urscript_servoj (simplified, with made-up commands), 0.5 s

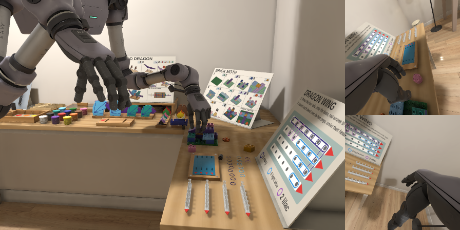R joints 8 24 133 21 -101 16, 450 -330 308, 0 0 -100, 100 0 0, 96, tips 15 -12 123, 26 105 124, 5 106 125, -16 106 122, -40 102 103. L joints -10 11 114 32 -73 -34, 401 252 86, -1 0 -100, -78 62 1, 41, tips 15 -19 124, 23 -75 125, 5 -75 126, -11 -40 66, -27 -38 60. Torso joints 633. Base. Camera 838 -745 414, -46 85 -25, 88 48 -1
right: servoj([0.1309, 0.4121, 2.3289, 0.3597, -1.7593, 0.2813])
right: rq_move(0)
right: set_thumb([0.015, -0.012, 0.123])
right: set_index([0.026, 0.105, 0.124])
right: set_middle([0.005, 0.106, 0.125])
right: set_ring([-0.016, 0.106, 0.122])
right: set_little([-0.040, 0.102, 0.103])
left: servoj([-0.1660, 0.1926, 1.9888, 0.5531, -1.2825, -0.5945])
left: rq_move(146)
left: set_thumb([0.015, -0.019, 0.124])
left: set_index([0.023, -0.075, 0.125])
left: set_middle([0.005, -0.075, 0.126])
left: set_ring([-0.011, -0.040, 0.066])
left: set_little([-0.027, -0.038, 0.060])
set_torso([0.633])
set_base([0.000, 0.000, 0.0000])

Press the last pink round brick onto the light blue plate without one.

right: servoj([0.1306, 0.4147, 2.3282, 0.3630, -1.7573, 0.2836])
left: servoj([-0.1616, 0.0100, 1.8995, 0.3885, -1.2201, -0.6756])
left: rq_move(144)
left: set_thumb([0.015, -0.018, 0.125])
left: set_middle([0.005, -0.076, 0.125])
left: set_little([-0.027, -0.038, 0.059])
